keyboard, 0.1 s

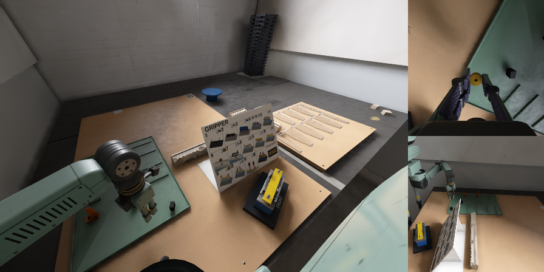R -188 473 206, -1 100 0, -88 -1 47, 24. Base. Camera 577, 0 62 79, 100 0 0

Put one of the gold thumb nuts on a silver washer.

> d23 r5 w3 q3 x11
